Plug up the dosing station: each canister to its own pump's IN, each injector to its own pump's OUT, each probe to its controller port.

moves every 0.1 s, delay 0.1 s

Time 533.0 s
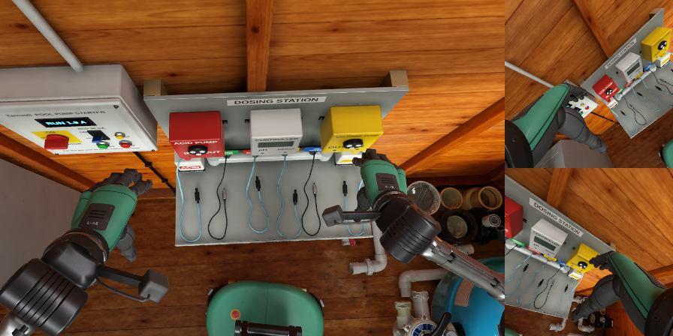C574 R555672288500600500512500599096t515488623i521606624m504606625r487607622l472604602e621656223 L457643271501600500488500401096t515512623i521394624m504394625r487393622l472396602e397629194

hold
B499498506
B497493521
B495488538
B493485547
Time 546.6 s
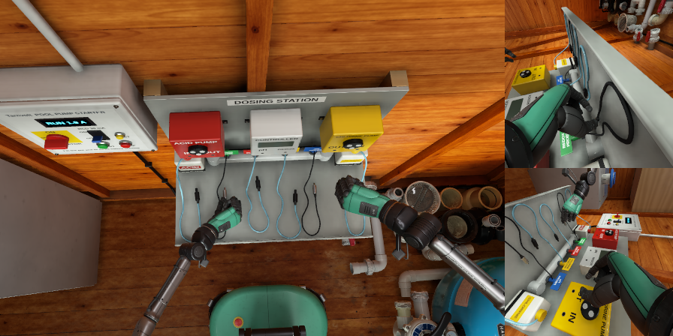C574 R565724302498564576400500498010t515529624i515565625m506543574r490540566l478539560e642678203 L489782303498553585400502496008t515470625i515437625m506456574r490460566l478461560e429722194

hold
hold
hold
hold
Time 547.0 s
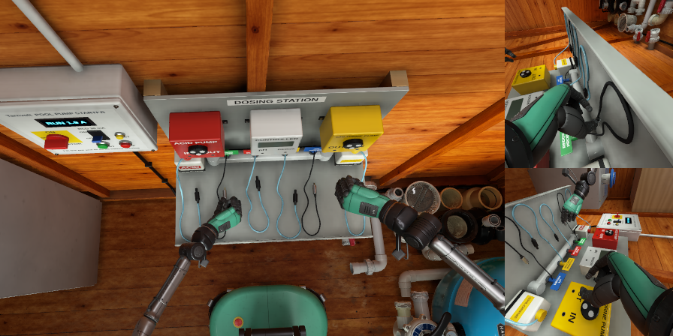C574 R565724302498564576400500498010t515529624i515565625m506543574r490540566l478539560e642678203 L489782303498553585400502496008t515470624i515437625m506456574r490460566l478461560e429722194

L497501501500501500500
L495502501500502501500
L496501500500502501500
L498500500
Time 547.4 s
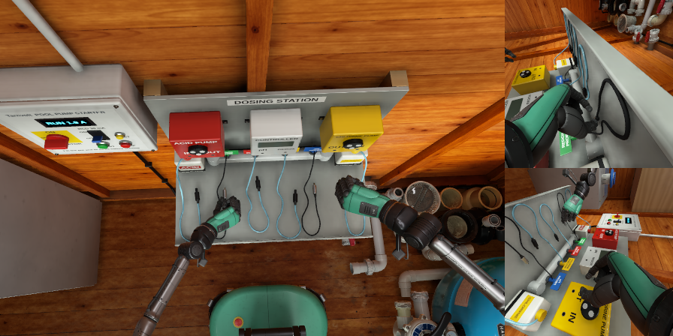C574 R565724302498564576400500498010t515529624i515565625m506543574r490540566l478539560e642678203 L488782304499553585400502497008t515470624i515437625m506456574r490460566l478461560e429722194

hold
hold
L499502501500500498500t500498500i500503500
L499505501500500496500t500496500i501505500
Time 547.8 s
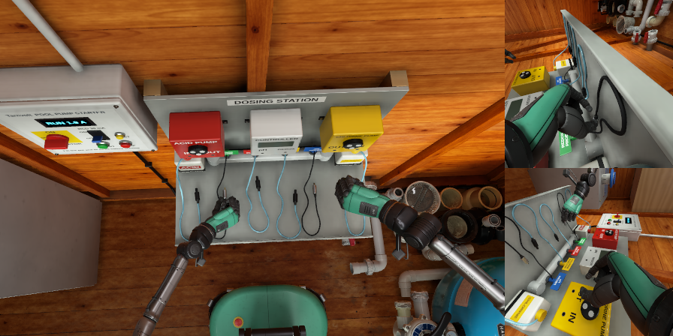C574 R565724302498564576400500498010t515529624i515565625m506543574r490540566l478539560e642678203 L487782304499553585400502498008t515470624i515437625m506456574r490460566l478461560e429722194

L499506500500500495500i501506500
L498504499501500495500t500502500i501506500
L498502499501500495500i500505500
L498501499501500495500i500506500
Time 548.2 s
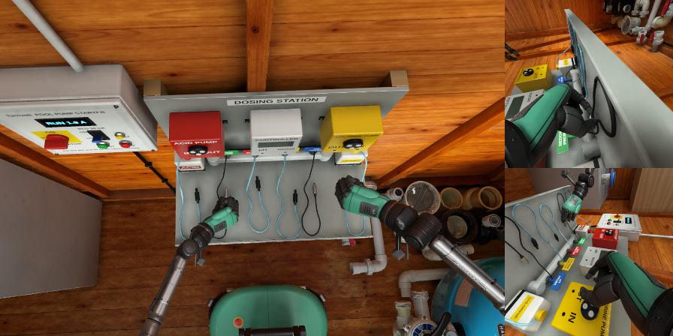C574 R565724302498564576400500498010t515529624i515565625m506543574r490540566l478539560e642678203 L487784304503553585400508498002t514467624i516443626m506456574r490460566l478461560e434726191

L499499500i501506500
L499498500i501506499
Lt502500500i501503499
Lt501495499i500505498m500500499r500500499l500500499
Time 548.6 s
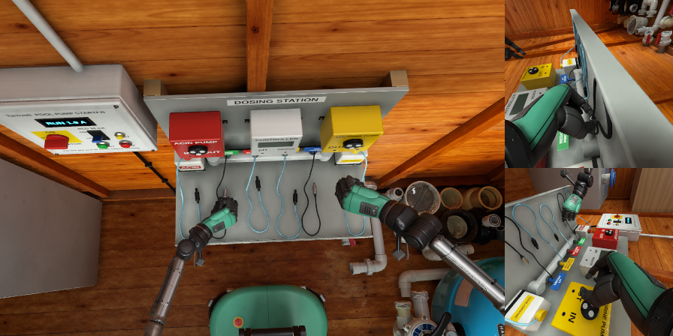C574 R565724302498564576400500498010t515529624i515565625m506543574r490540566l478539560e642678203 L487783304505552585401512498002t514470624i517449626m506456574r490460566l478461560e436727190

Li501505498m500500497r500500497l501500497
hold
L500498500m500500497r500500497
L500492500t501495499m500500497r500500497l500500498
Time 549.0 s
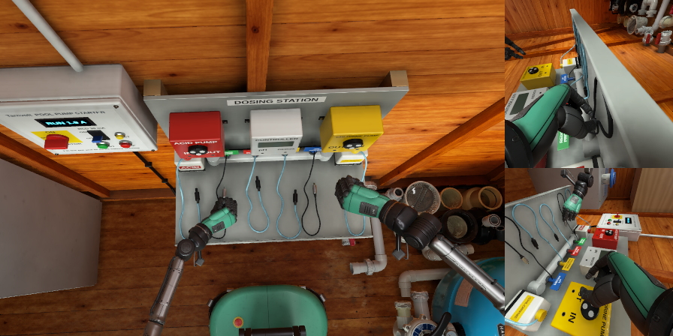C574 R565724302498564576400500498010t515529624i515565625m506543574r490540566l478539560e642678203 L486783304505552585401512498001t515469624i517450625m506456572r490460564l479461557e436727190

L501483500499500500500m500500497l500500498e482490502
L504469500m500500497r500499498l500500498e469480507
L509458500499500501500t501495499m500500497r500499498l500499498e461469514
L517461501i501505498e468469520
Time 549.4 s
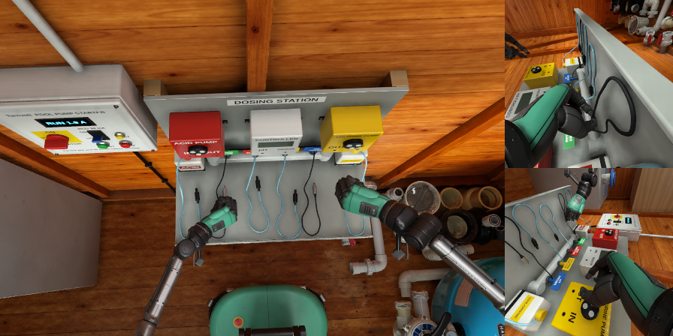C574 R565724302498564576400500498010t515529624i515565625m506543574r490540566l478539560e642678203 L487777304505553585401512498000t515469624i517450625m506456568r490460561l479461555e429723191

L524469501499501500500t501494499i501506498r499499498e486483515
L530475501498501499500m500499498l500499498e506504505
L537472502t501493499r500499498e522519498
L542470502498500500500t501493498i501507497
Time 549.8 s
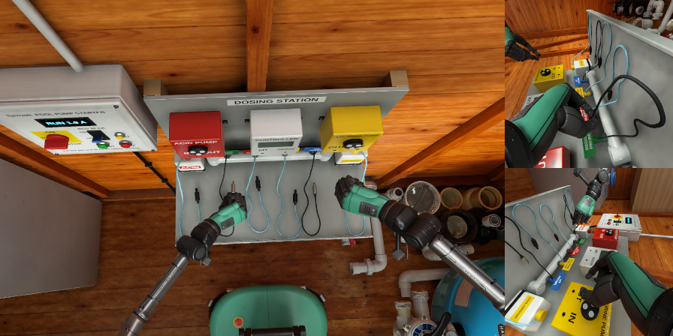C574 R565724302498565576400500498010t515529624i515565625m506543574r490540566l478539560e642678203 L496763304505554584401511499000t515468624i518450625m506456566r490459559l478459553e422716197

L544468503t501492498i501508497m500500499r500499499
L545467503498499500500m500500499r500499499
L546467504l500499499
L545467505499500501500t501492498i501509497m500500499r500499499
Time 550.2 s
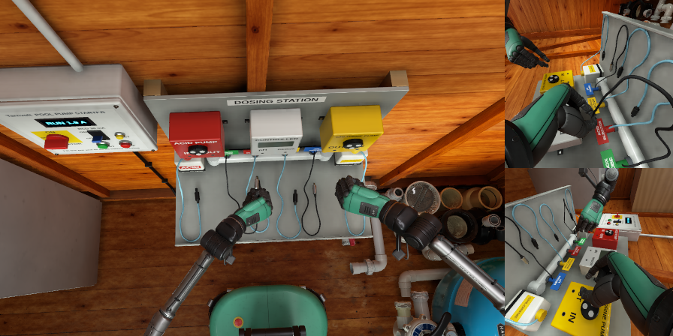C574 R565724302498564576400500498010t515529624i515565625m506543574r490540566l478539560e642679203 L516748304505557582401511498000t515468624i518450625m506455564r490458557l478459552e440726199

L536468512499500501500t501491498
L525470519498500500500
L512480521t501489497i501510496e517492523
L504490518e509493515
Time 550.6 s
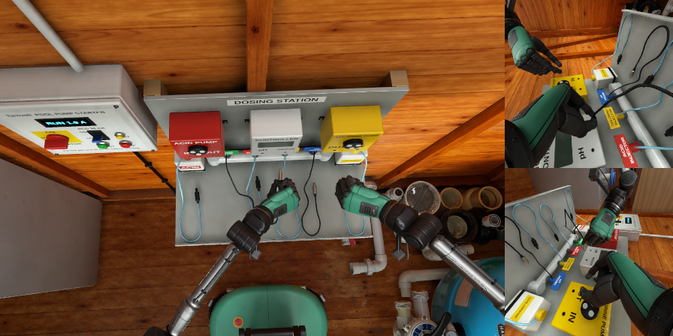C574 R565724302498564576400500498010t515529624i515565625m506543574r490540566l478539560e642679203 L529736307504558581401510498000t515468624i518451625m506455563r490457556l478458551e449725206

L500497510e503496507
Lt501490498i502509497e500499503
Lt501493499i501506498m500500501l501501500
Lm500500502r500501501l501501501
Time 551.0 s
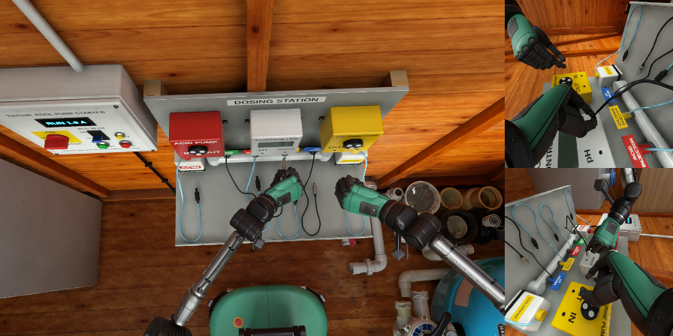C574 R565724302498565576400500498010t515529624i515565625m506543574r490540566l478539560e642678203 L530734312504558581401510498000t515468624i517451625m506455563r490457556l478458551e452724210

Lt501492498i501507497r500501502l501501502
Lt501491498m500500502
L499500500
hold
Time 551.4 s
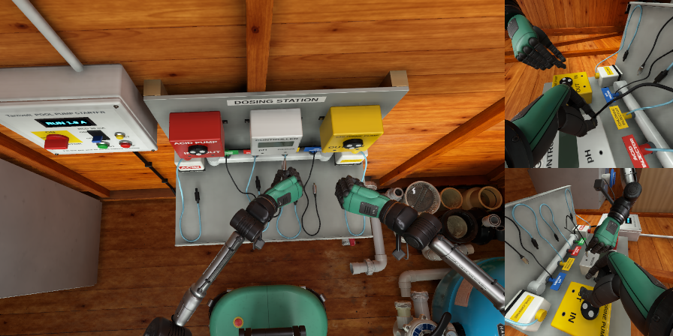C574 R565724302498564576400500498010t515529624i515565625m506543574r490540566l478539560e642678203 L530734312504558581401510498000t515468625i518452625m506455565r490458558l479459553e452724210

hold
hold
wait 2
L501500501500499500500
L503500502500496500500
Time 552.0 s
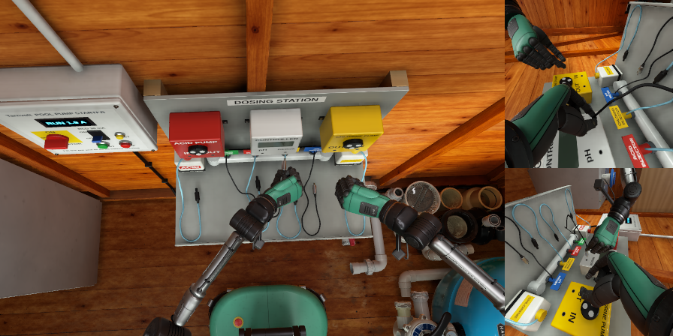C574 R565724302498564576400500498010t515529624i515565625m506543574r490540566l478539560e642678203 L530734312504558581401510498000t515468625i518451625m506455566r490458558l479459553e452724210

L505501504500492500500e513504499
L507501505501489500500e515503500
L507501504501490500500e514502500
L505501504501492500500e512501501
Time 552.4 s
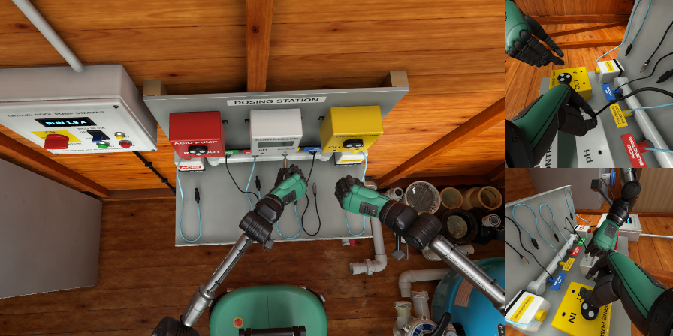C574 R565724302498564576400500498010t515529624i515565625m506543574r490540566l478539560e642679203 L532734314495558581401510486000t515468625i518451625m506455566r490458558l479459553e456725210

L503501503500495500500e505499503
L501499503e499497506
L499499503e495495506
L499499503e494495506
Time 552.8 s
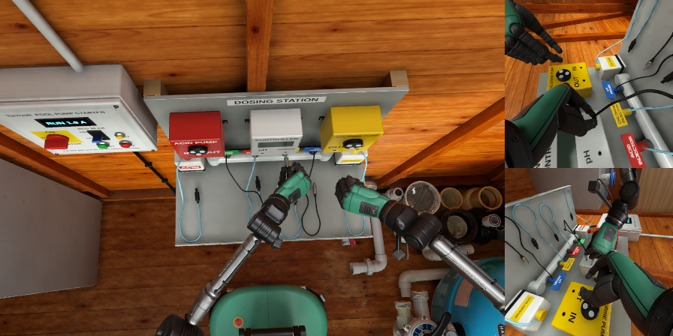C574 R565724302498564576400500498010t515529624i515565625m506543574r490540566l478539560e642678203 L533734315490558581402511481000t515468625i518451625m506455566r490458558l479459553e459724211

L499499502
hold
hold
hold
hold
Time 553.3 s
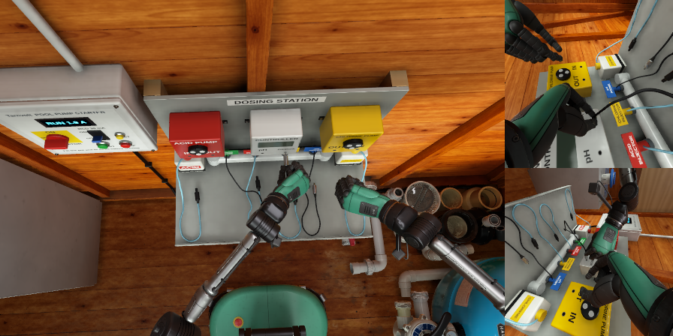C574 R565724302498564576400500498010t515529624i515565625m506543574r490540566l478539560e642678203 L533734316490558581402511481000t515468625i518451625m506455566r490458558l479459553e457723213

hold
L500500501t501491498i501508497m500501501r500500501l500500501
L501501502t501490497i501509496m500501500r499500500l500501500e496496505
L501500503i501510496m500500499r500500499l500500499e494494507
L499500505t501490497m500499498e495494507
L498500506r500499498e497495506
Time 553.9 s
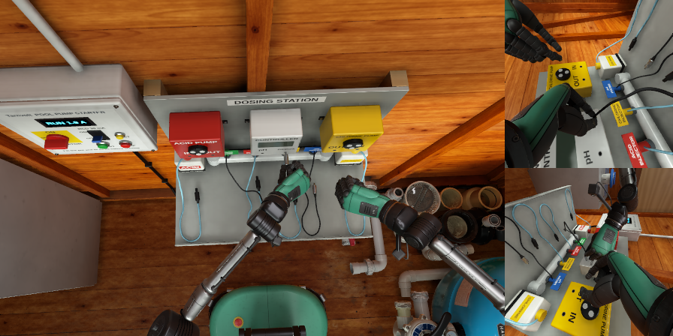C574 R565724302498564576400500498010t515529624i515565625m506543574r490540566l478539560e642678203 L533735317490558581402511481000t515465624i518454624m506456566r490458558l478459553e456721215

L498500506t501491498i501507497m500500498l500499499
L499499505501501500500t501490497i502509496
L499499505t501488496i502511495m500500499
L498500506t501487495i501509496r500500499l500500499
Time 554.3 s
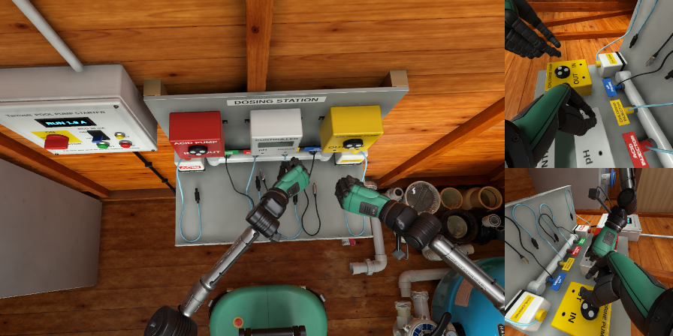C574 R565724302498564576400500498010t515529624i515565625m506543574r490540566l478539560e642678203 L533735319491558581402511481000t515464624i518454624m506455564r490457557l478458552e455720216

L499499506t501485495i500511495m500499499
L499499506t502484494i502513494
L499500505t502492498i501505498m500499498r500499498l500499498
L499500503t501499500i499499500m500500499r500499499l500499500
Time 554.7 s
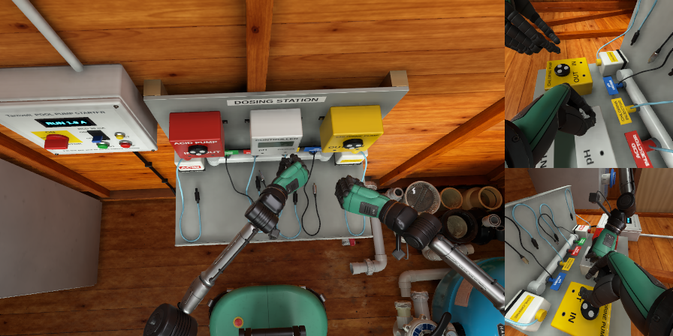C574 R565724302498564576400500498010t515529624i515565625m506543574r490540566l478539560e642678203 L532735322491557581402510482000t514463624i519454624m506455563r490457556l478458551e455719218

Lm500501502r500500502l501501502
Lm500501504r500501504l501502503
Lt501498499m500501505l501502503
Lr500501502l501501502
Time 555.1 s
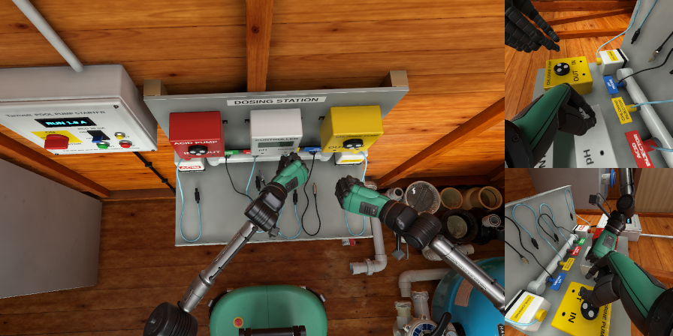C574 R565724302498564576400500498010t515529624i515565625m506543574r490540566l478539560e642678203 L532735323491557582402511482000t514464624i518452625m506455564r490457557l478459552e456719218

L500500497i500501500m500501502r500501502
L499502490499499500500t501501500i499495501m500501503l500500502
L498507479499497501500t500504500i498489501m500500506r499500504l501502503
L497514468498495502500t500505501i498487501m500500506l500501505
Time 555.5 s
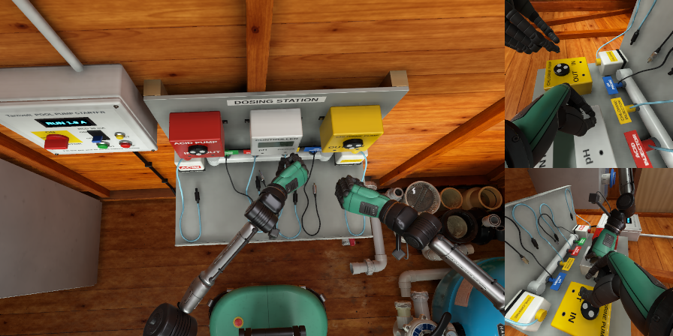C574 R565724302498565576400500498010t515529624i515565625m506543574r490540566l478539560e642678203 L532735321490558581402510481000t514464624i517450625m506456568r490459560l479460554e455719217

L495525465497494502500t500503501i498490500m500500505r500500503
L491537474497493502500m500500502r500500502
L489546486497493502500r500500502
L488550496497493502500
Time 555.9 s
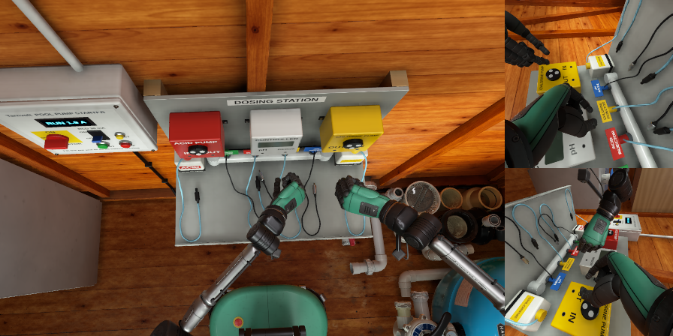C574 R565724302498564576400500498010t515529624i515565625m506543574r490540566l478539560e642678203 L529745309483560578404507473005t514468625i515439626m506457574r490459564l478461559e454727206

L488551502497494502500r500501501
L488551504497494502500
L490547505498496501500r500501501
L492541505499498501500
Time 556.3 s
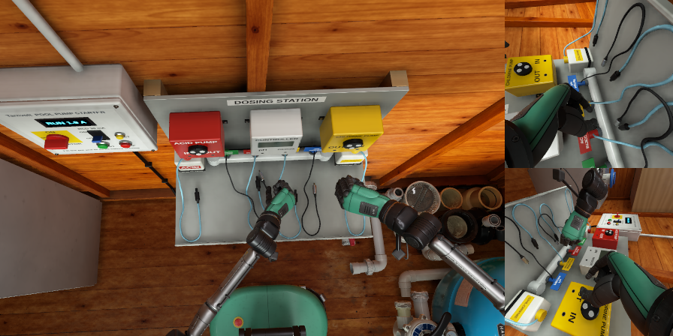C574 R565724302498565576400500498010t515529624i515565625m506543574r490540566l478539560e642678203 L523766309474563573407503464006t515468625i515439626m506456574r490459565l478461559e459730201

L494531506
L497521505
L499512503
hold
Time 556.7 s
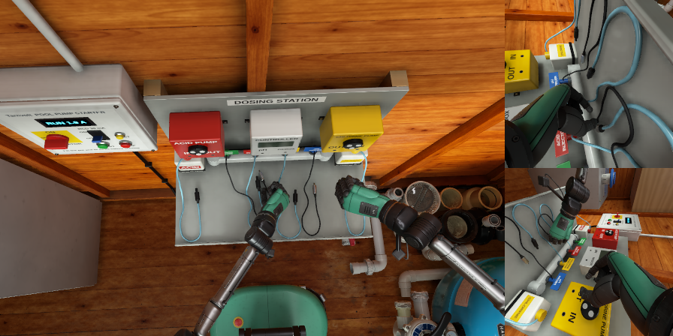C574 R565724302498564576400500498010t515529624i515565625m506543574r490540566l478539560e642678203 L521780312472563572408502462006t515468625i515439626m506456574r490460566l478461559e463730202

hold
hold
hold
hold
L499502501t500494500i501506500
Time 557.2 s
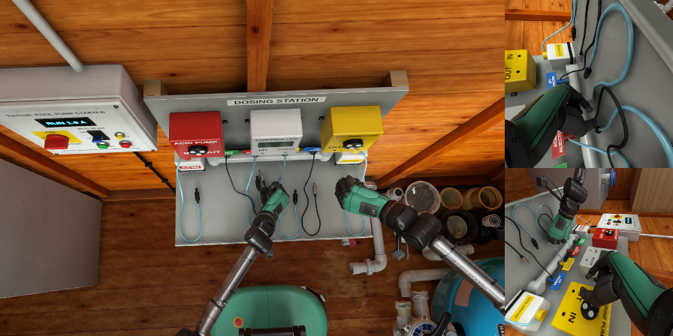C574 R565724302498564576400500498010t515529624i515565625m506543574r490540566l478539560e642678203 L521781312472563572407502462006t515468625i515439626m506456574r490460566l478461559e464730202

L498505502
L497504503t500494500i501507500
L498502502t500494500i501507500
L497502502t500495500i501506499
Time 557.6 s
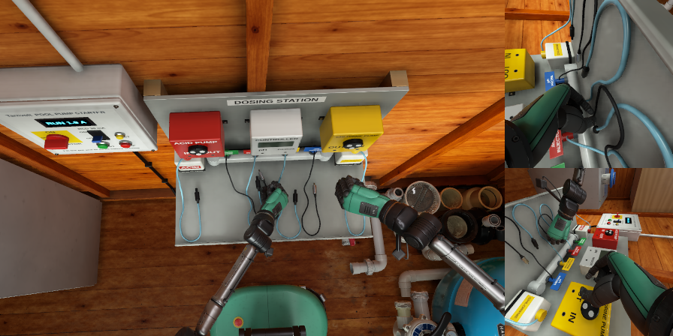C574 R565724302498564576400500498010t515529624i515565625m506543574r490540566l478539560e642678203 L521782313472563573407502462000t515461625i516445626m506456574r490460566l478461559e464729203

Lt500494500i501507498
L498500501t500493499i501506498
Lt501495498i501504499
L500499498499501500500t501490496i502509497m500500499r500500499
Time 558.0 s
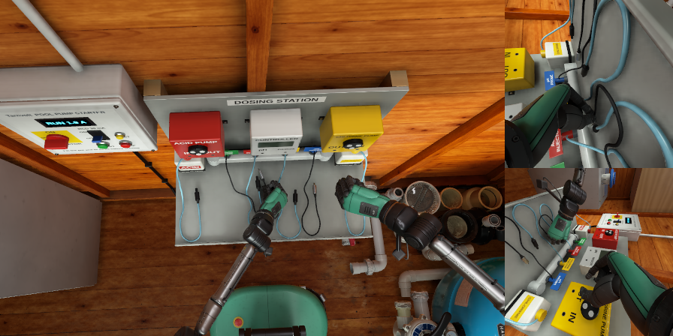C574 R565724302498564576400500498010t515529624i515565625m506543574r490540566l478539560e642678203 L520782314472563572407502462000t515461626i517448626m506456574r490460566l478461559e464729203

L503498493499503500500t501486495i502513495m500500497r500500497l501500497
L506498486500506500500t501483494i502514494
L508499481500508500500t501484495i502512495m500500497r500500497
L509500480500509500500t500488497i501506498m500500497r500500497l501499497
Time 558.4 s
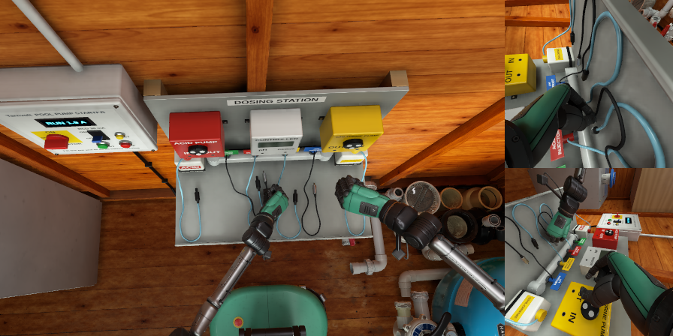C574 R565724302498564576400500498010t515529624i515565625m506543574r490540566l478539560e642678203 L522782310476563574405502468000t515461625i517453624m506456572r490460563l479461557e461729203

L508500482500509500500i501505498m500500497
L506500487500506500500m500500497r500500497l500499498
L503500492500504500500m500500497r500499498
Lt502489497
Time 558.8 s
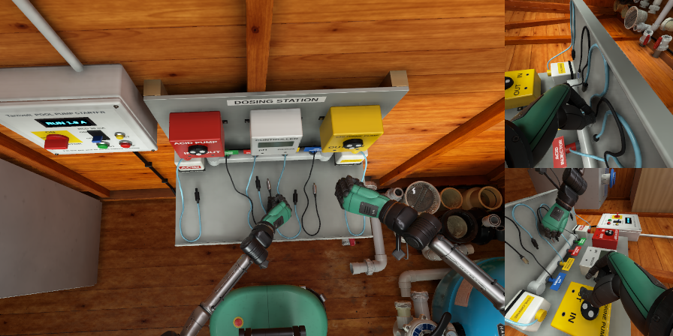C574 R565724302498564576400500498010t515529624i515565625m506543574r490540566l478539560e642678203 L525782302484563576402502478000t513461626i517452625m506456567r490460560l479460554e454729201

hold
L501500500r500499500
hold
Lm500500501
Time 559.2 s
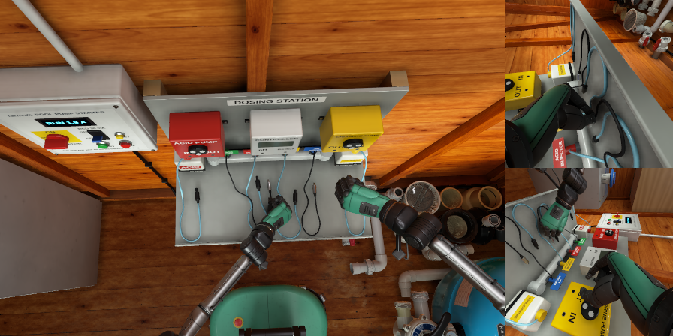C574 R565724302498564576400500498010t515529624i515565625m506543574r490540566l478539560e642678203 L525782302485563576402502479000t513461626i517452624m506456566r490459560l479460554e453729201

hold
hold
L500497500t503490498i501504499
L500496500t502497499i499497501m500500503r500500502l500500502
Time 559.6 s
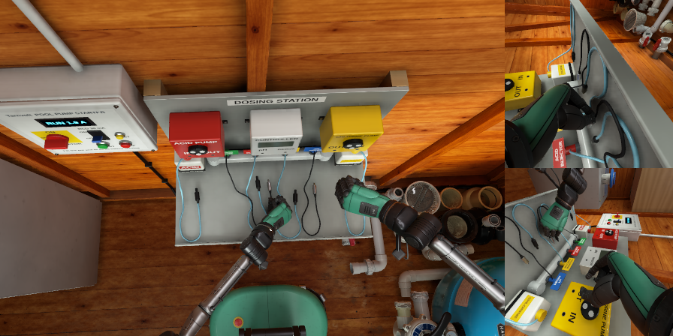C574 R565724302498564576400500498010t515529624i515565625m506543574r490540566l478539560e642678203 L525782302485563576402502479000t513461626i517452624m506456567r490459560l479460554e453729201

L499497502501501500500t502505499i498488502m500500506l501502503
L498499504502501501500t502508499i497483502m500500506l501502503
L497500507504503501500i498485501m500500504r500500502l501501503
L497500510505504501500i499490500l500500502
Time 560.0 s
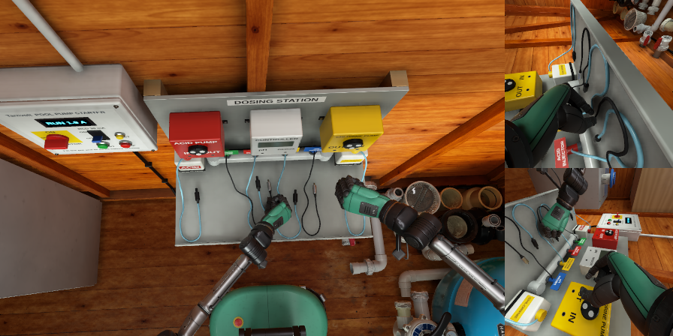C574 R565724302498564576400500498010t515529624i515565625m506543574r490540566l478539560e642678203 L525781303485562577402501480001t515466625i516442627m506456573r490459562l479462557e453729201

L495501512506505501500i500498498r500500502
L496501512506505501500t500501499r500500502l500500501
L496501509505504501500i500501499l500500501
L498500506503502501500
